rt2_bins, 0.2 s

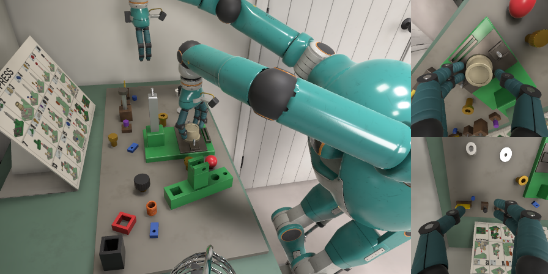R 615 -438 207, 0 1 -100, -15 99 1, 51, tips 0 -35 146, 12 34 147, -12 34 147. L 485 -173 69, -2 -1 -100, 68 73 -2, 55, tips 0 36 146, 12 -35 147, -12 -35 147. Base. Camera 603 552 599, -17 -78 -61, -98 18 5

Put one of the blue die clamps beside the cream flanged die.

0 128 128 128 128 128 128 150 128 128 128 128 128 128 128 128 128 128 129 141 129 126 128 144 128 128 128 128 128 128 128 128 128 128 128 128
